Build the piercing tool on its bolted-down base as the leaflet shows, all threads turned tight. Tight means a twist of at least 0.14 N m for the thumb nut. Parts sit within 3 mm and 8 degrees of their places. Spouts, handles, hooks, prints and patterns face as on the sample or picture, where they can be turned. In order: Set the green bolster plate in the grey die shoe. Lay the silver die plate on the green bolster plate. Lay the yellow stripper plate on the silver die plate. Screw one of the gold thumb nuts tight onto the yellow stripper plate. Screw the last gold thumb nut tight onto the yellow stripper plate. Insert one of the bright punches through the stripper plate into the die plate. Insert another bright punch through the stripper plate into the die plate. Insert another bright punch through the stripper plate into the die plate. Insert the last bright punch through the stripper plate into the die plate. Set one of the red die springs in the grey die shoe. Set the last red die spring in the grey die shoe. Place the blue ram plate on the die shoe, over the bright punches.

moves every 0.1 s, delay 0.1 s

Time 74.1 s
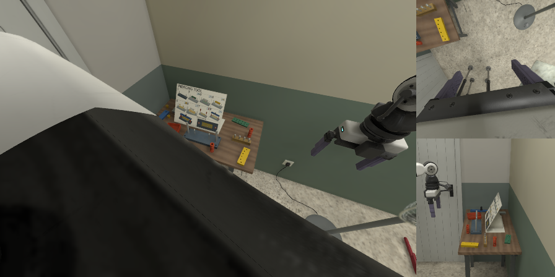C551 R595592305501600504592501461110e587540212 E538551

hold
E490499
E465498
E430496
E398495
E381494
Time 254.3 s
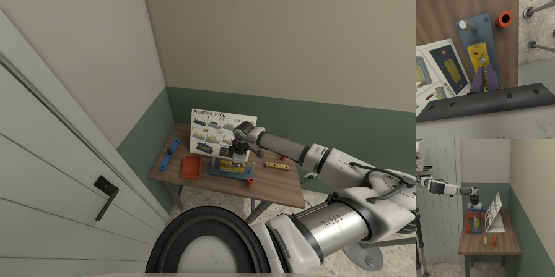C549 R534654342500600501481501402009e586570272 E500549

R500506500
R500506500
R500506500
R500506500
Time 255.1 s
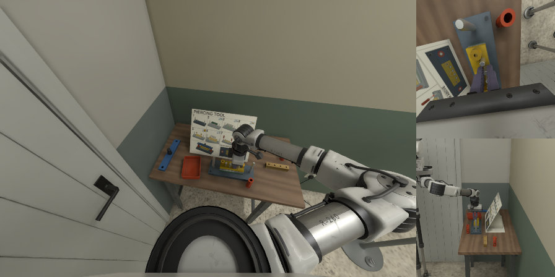C548 R534657342500600501481501402009e586571273 E500549

hold
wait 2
R500500500500500500532
hold
hold
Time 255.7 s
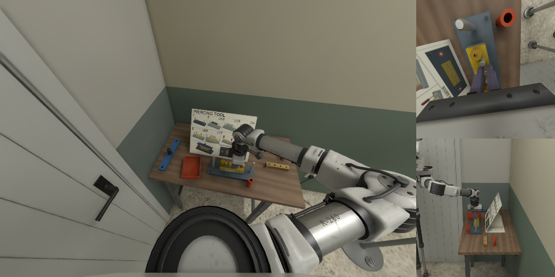C549 R534657342500600501481501402009e586571273 E500549

hold
hold
hold
hold
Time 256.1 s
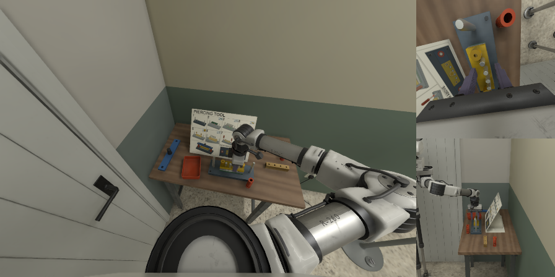C549 R534657342500600501481501402041e586571273 E500549

R500492500
R500481500
R505469502499499499500
R511462503499497497500
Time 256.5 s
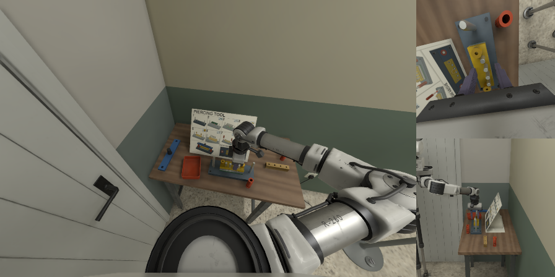C549 R534652342500600501481501402041e586569272 E500549

R521465506499493496500
R529473508499490494500
R541485512499486492500
R551493516500483490500
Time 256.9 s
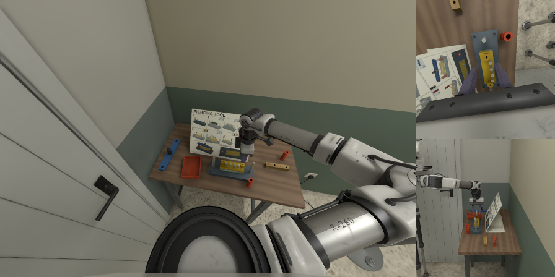C548 R543639345507600500491501400041e586560270 E500549

R561498519501479488500
R568499521502476486500
R572499523503475485500
R573499524505475485500
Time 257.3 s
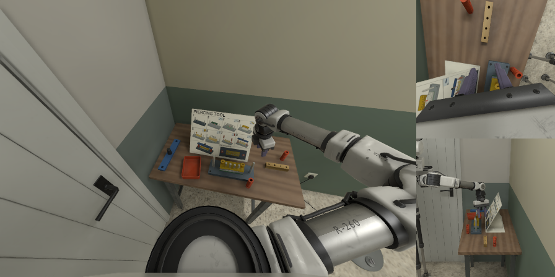C549 R568638352523597506521501402041e585557268 E500549

R570500524506476486500
R565500523507477487500
R556504520506480489500
R547509517506483491500
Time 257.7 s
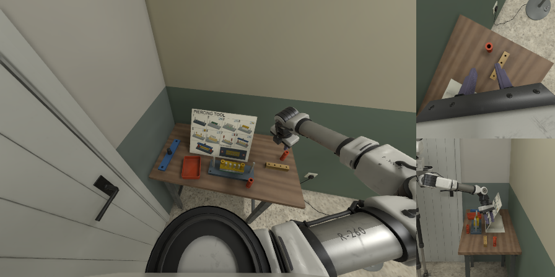C548 R598638362537590524554500416041e587559262 E500549

R535520513505487494500
R524529509504490496500
R513530506503494498500
R506524503
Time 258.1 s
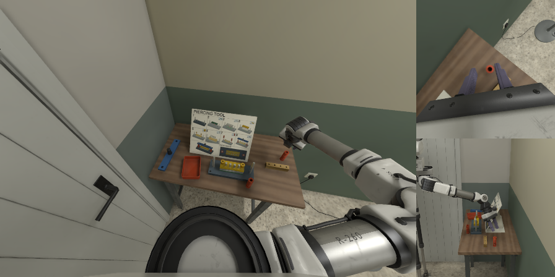C548 R609646366539586533565500424041e588564261 E500549

R501514502
R500506501501500499500
hold
hold
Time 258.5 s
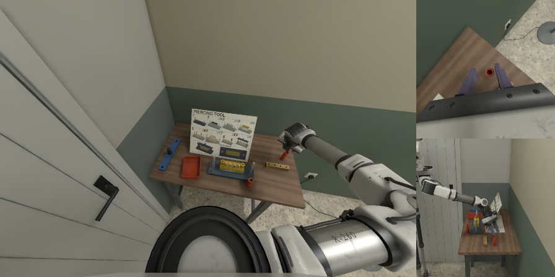C549 R609651367539585535566500425041e588569262 E500549

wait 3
R500505498
R501511496
R502519496499500501500
R502523498
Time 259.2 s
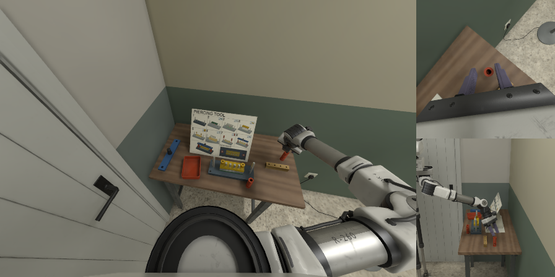C548 R610653366539585535566500425041e589570261 E500549

R500524500500500500500
R499521500
R500514500
R500508499
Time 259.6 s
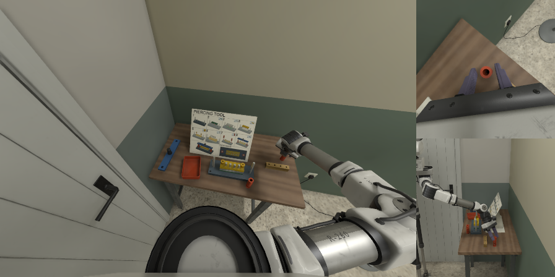C549 R610662365539585535566500425041e589576262 E500549

R500503500
hold
hold
hold
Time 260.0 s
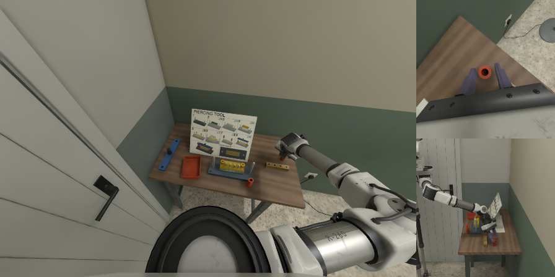C549 R610664365539585535566500425041e589577262 E500549

R500500500500500500460
hold
hold
hold
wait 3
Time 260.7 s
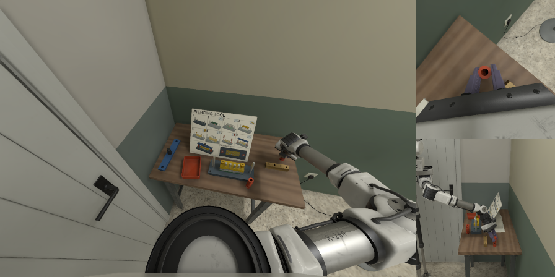C549 R610664365539585535566500425024e589577262 E500549

hold
R500496500
R500490500
R495480498
R486473494
R472468488
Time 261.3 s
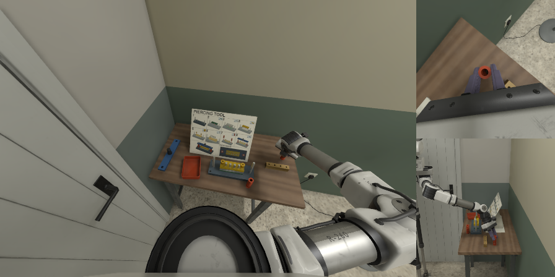C549 R609659365539585535566500425024e589573260 E500549

R457466482e499470486
R447465477e498470485
R442464476500499500500e497471486
R442464475e496473488
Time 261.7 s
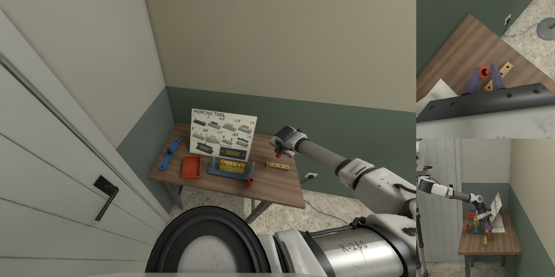C549 R591645357539585535566500425024e588561254 E500549

R441465475e495473492
R446468477e494476496
R455473482e495480499
R468484487
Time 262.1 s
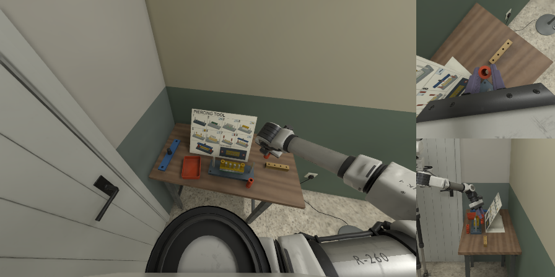C549 R571633349539585535567501426024e587554252 E500549

R481497492
R491504497
R497504499
R499501500
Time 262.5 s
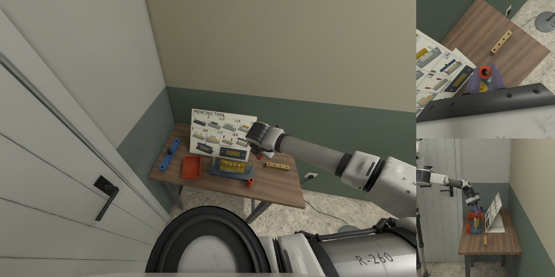C549 R562630345539585535567501425024e586551253 E500549

hold
hold
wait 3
R494500495
R489501491
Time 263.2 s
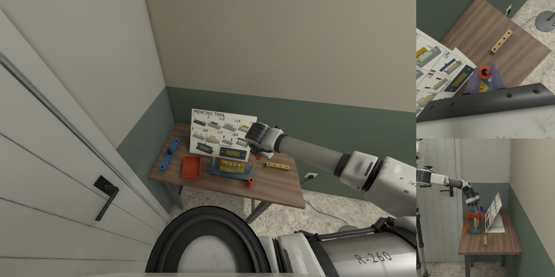C549 R562631345539585535567501425024e586551253 E500549

R487502489
R489504491
R493506495500499500500
R497508498
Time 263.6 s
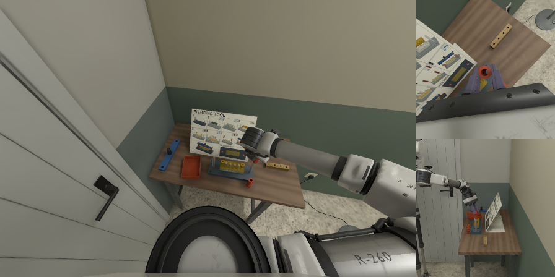C549 R557632341539585535567501426024e586552253 E500549

R499508499
R500507500
R500504500
hold
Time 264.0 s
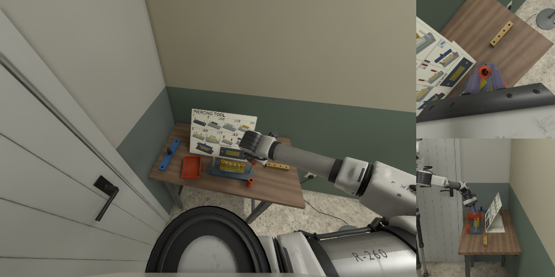C549 R556635341538585536567501426024e587554254 E500549

hold
R500508500
R500518500
R500527500
R500530500e502518510
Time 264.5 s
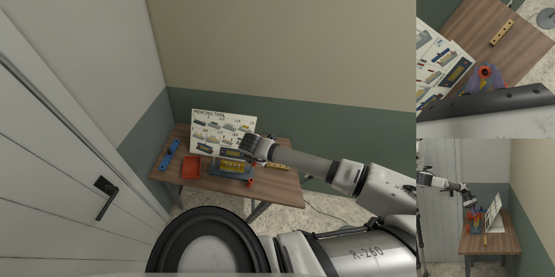C549 R557640341538585536567501426024e588558255 E500549

R499532500
R499532500
R500528500
R500522500
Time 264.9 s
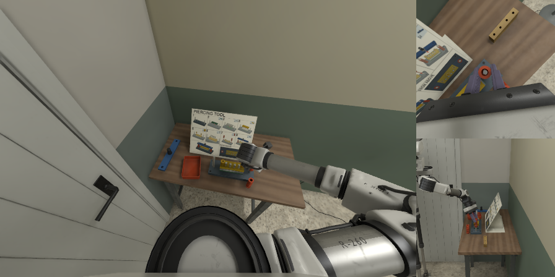C549 R556651341538585535567500426024e588564258 E500549

R500514500
R500509500
hold
hold
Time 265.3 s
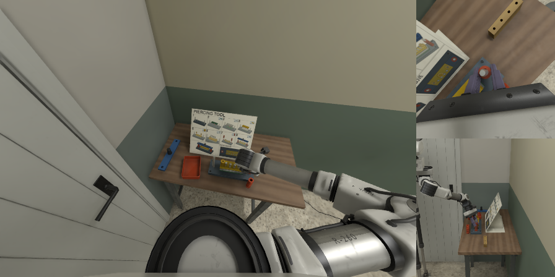C549 R557658341538585535567500426024e589570260 E500549

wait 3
R500500500
R500502500
R500504500
R500506500
R500500500
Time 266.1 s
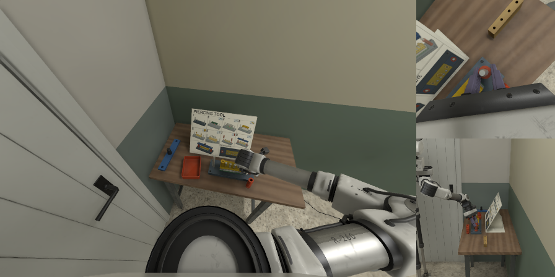C548 R557659341539585536567500426024e589570260 E500549

hold
hold
hold
hold
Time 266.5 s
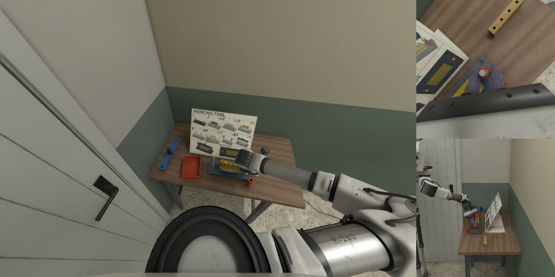C549 R557659341538585535567500426024e589570260 E500549

hold
R500500500500500500517
hold
hold
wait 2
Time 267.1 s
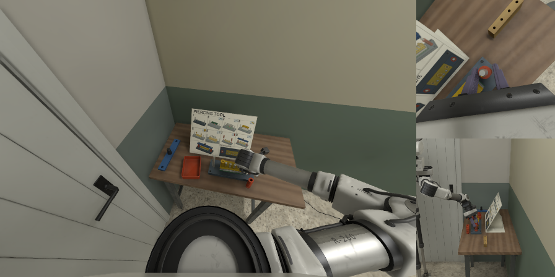C549 R557659341538585535567501426041e589570260 E500549

hold
R500496500
R500487500
R500474500
R500460501
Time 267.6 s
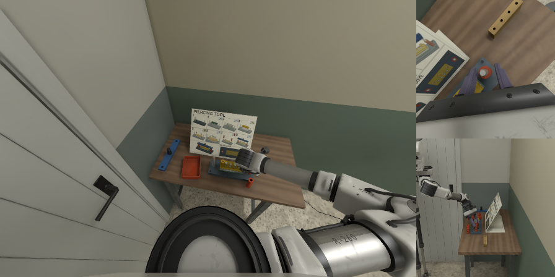C549 R557655341538585536567501426041e589567259 E500549

R500455501
R501460502499499500500e494470494
R500473500498498501500
R498487494497495503500
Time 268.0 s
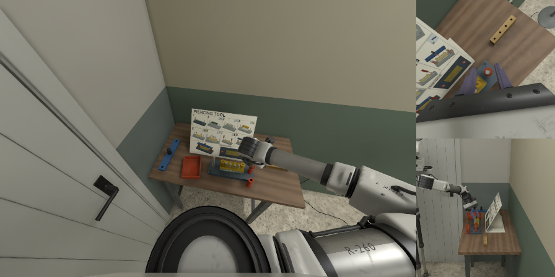C548 R557639342538586535568500427041e587556255 E500549

R495497484495491505500
R493501473493488507500
R491505469492488507500
R492511472493490506500
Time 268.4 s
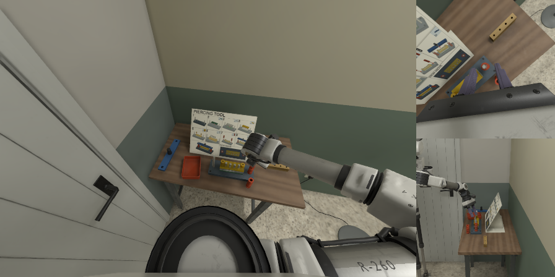C549 R554638334527591533577500436041e587553244 E500549

R494517479495492504500
R496524485497495503500
R497526490498497502500
R498524495499498501500
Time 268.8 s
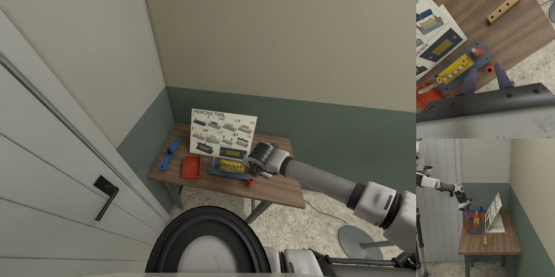C549 R552644327520594529582500443041e587555240 E500549

R499516498499499500500
hold
hold
R501500500
